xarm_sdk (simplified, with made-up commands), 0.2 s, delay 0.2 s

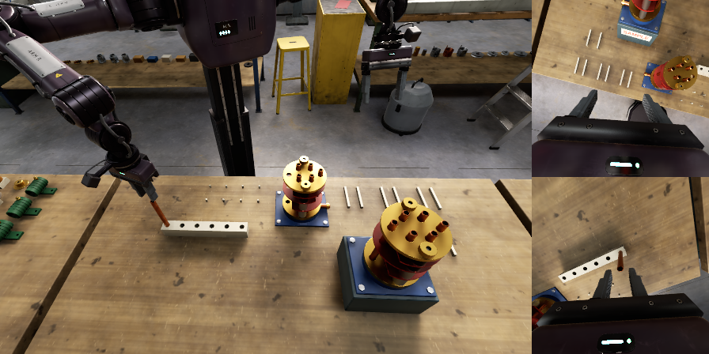R 362 -400 204, 0 0 -100, -76 -65 0, 30. L 477 268 349, 37 -13 -92, -34 -94 -1, 82. Base. Camera 898 -288 736, -61 28 -75, 46 89 -4
right.set_servo_cartesian([362.3, -400.5, 203.6, -179.8, 0.0, -49.6])
right.set_gripper_position(233)
left.set_servo_cartesian([477.5, 267.8, 348.8, -179.7, -23.1, -20.1])
left.set_gripper_position(637)
base.move(0.0, 0.0, 0.0)

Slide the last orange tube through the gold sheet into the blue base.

right.set_servo_cartesian([362.6, -399.9, 199.8, -179.9, -0.2, -49.7])
left.set_servo_cartesian([477.9, 268.2, 348.8, -179.7, -23.1, -20.1])
